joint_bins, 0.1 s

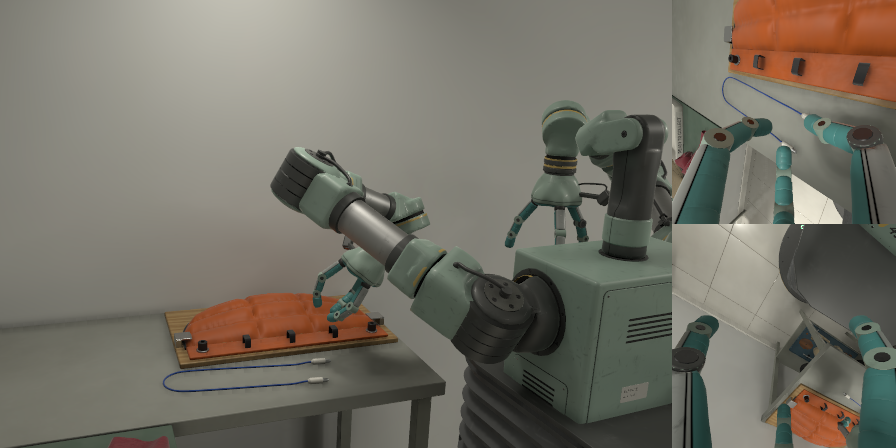R joints 112 27 -62 124 -103 137 146, 295 -106 257, 0 0 -100, 0 100 0, 142, tips 0 -82 147, 71 41 147, -71 41 147. L joints 121 32 -121 119 -135 123 -20, 468 280 119, 20 57 -80, 61 -71 -35, 36, tips 0 33 147, 20 -12 147, -20 -11 147. Torso joints 209. Base. Camera -678 777 607, 89 -39 -24, -40 -92 3

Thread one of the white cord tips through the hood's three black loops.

128 128 128 128 128 128 128 255 128 128 128 128 128 128 128 128 128 122 126 124 123 123 127 134 45 128 125 128 128 128 128 128 128 128 128 128 128 128
